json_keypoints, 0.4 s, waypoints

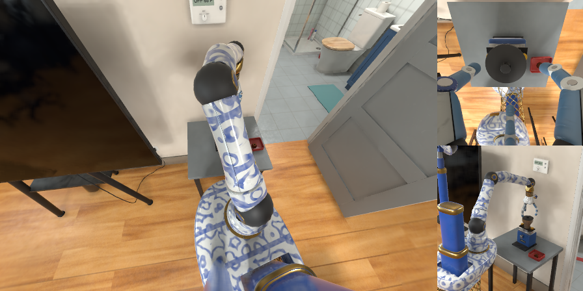R 545 -129 967, -1 1 -100, -67 -74 0, 112, tips 0 -64 147, 55 32 147, -55 32 147. Base. Camera 7 127 1477, 52 -19 -83, -34 -94 0
{"arm": {"points": [545.2, -130.0, 1086.9, 588.8, -80.7, 966.9, 500.2, -178.0, 966.8], "thumb": [0.0, -63.8, 146.5], "index": [55.4, 31.9, 146.8], "middle": [-55.1, 31.9, 146.9]}, "base": [0.0, 0.0, 0.000]}

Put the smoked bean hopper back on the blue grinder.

{"arm": {"points": [452.4, -157.1, 1115.3, 495.8, -107.3, 995.2, 406.5, -205.3, 995.5], "thumb": [0.0, -64.5, 146.4], "index": [55.8, 32.2, 146.7], "middle": [-55.7, 32.6, 146.8]}, "base": [-0.1, 0.0, 0.000]}
